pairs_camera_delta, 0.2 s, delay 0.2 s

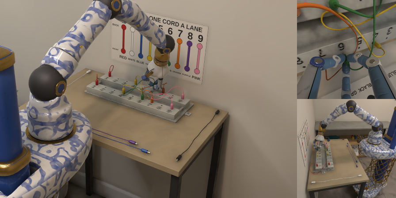R 25 -63 1904, -16 59 79, -30 -79 53, 7, tips 0 -12 144, 10 4 144, -11 5 144. Base. Camera 940, 5 -87 -49

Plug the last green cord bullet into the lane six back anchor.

position x=+0 y=+9 z=+5 rotation rx=-0.1 ry=+0.0 rz=+0.0 grip=-3 thumb thumb_x=+0 thumb_y=+15 thumb_z=-9 index index_x=-22 index_y=-11 index_z=-15 middle middle_x=+21 middle_y=-11 middle_z=-14 | base forward=+0 left=+0 turn_left=+0.0
